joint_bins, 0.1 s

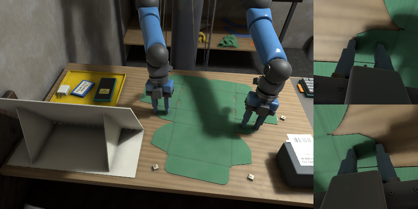R joints -10 17 72 3 -79 21, 562 -117 17, 15 8 -98, -19 -98 -11, 36. L joints 2 30 51 8 -74 -15, 625 208 18, 12 -13 -98, -19 -98 11, 35. Torso joints 758. Base. Camera 1215 -101 683, -71 -4 -70, -5 100 0

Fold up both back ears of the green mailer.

128 127 132 128 125 129 92 128 127 134 128 124 129 92 128 128 128 128
